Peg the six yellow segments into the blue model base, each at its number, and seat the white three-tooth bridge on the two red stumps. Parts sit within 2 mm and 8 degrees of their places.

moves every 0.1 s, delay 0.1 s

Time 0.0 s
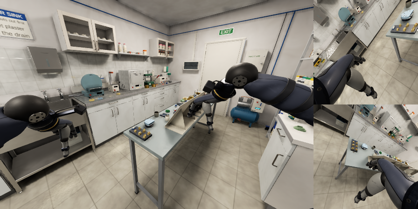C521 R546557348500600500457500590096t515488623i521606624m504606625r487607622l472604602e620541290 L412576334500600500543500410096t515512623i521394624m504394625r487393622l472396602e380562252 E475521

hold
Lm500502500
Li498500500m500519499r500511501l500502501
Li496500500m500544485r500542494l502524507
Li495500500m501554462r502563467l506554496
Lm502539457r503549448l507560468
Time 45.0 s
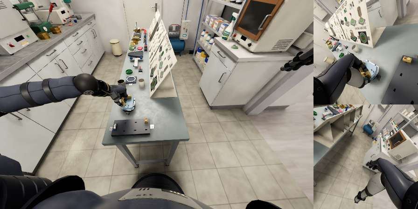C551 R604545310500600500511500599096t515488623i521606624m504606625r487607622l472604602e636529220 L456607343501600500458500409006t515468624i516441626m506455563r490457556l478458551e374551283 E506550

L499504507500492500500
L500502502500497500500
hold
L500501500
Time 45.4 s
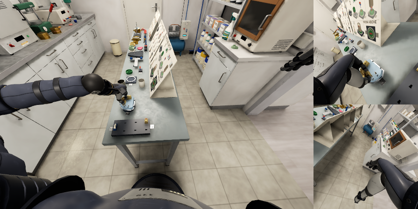C551 R604545310500600500511500599096t515488623i521606624m504606625r487607622l472604602e636529220 L455609348501600500472500404006t515468624i516441626m506454563r490457556l478458551e377552286 E506550

hold
L500500500
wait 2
L500501500
L499503501
L499504501500499500500
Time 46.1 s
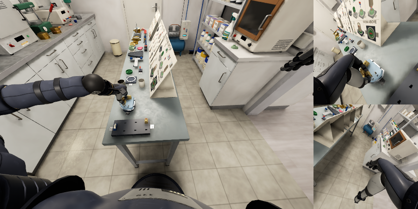C551 R604545310500600500511500599096t515488623i521606624m504606625r487607622l472604602e636529220 L455609348500600500472500404006t515468624i516441626m506454563r490457556l478458551e377552287 E506550

L499505501
L500507501
L500507500
L500506500t502488496
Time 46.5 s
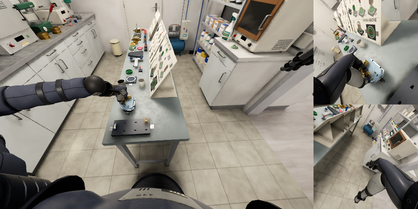C551 R604545310500600500511500599096t515488623i521606624m504606625r487607622l472604602e636529220 L455612348500600500472500404006t515468624i516441626m506454563r490457556l478458551e377553287 E506550

L500506500
L500506500
L500505500
L500504500
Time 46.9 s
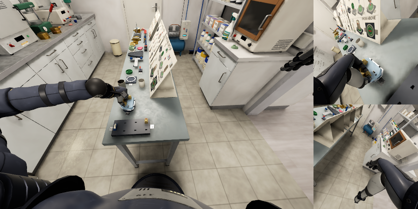C551 R604545310500600500511500599096t515488623i521606624m504606625r487607622l472604602e636529220 L455614348500600500473500404006t516468624i516441626m506454563r490457556l478458551e377554287 E506550

L500503500
L500502499
hold
hold
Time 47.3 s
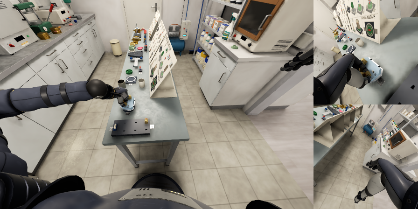C551 R604545310500600500511500599096t515488623i521606624m504606625r487607622l472604602e636529220 L455615348500600500472500404006t516468624i516441626m506454563r490457556l478458551e377554287 E506550

L500501500
Lt501491498i501509497
L500500500t500497499i500503499
L500499500t500501500i500499500
L500498500t500502500i500498500
L500495500t500503500i500497500
L500491500t500504500i500497500
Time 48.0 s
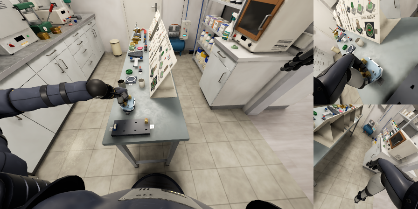C551 R604545310500600500511500599096t515488623i521606624m504606625r487607622l472604602e636529220 L455615348500600500473500404009t515470624i516438626m506454563r490457556l478458551e377554287 E506550

L500487500t500502500i500496500m500500501r500500501l500500501
L502485498500503500500m500502504r500502504l500502504
L506485495500507500500i499498500m500502508r500501503l500501503
Re500500501 L518486487500519500500m500501504r500502506l500501504e500491500
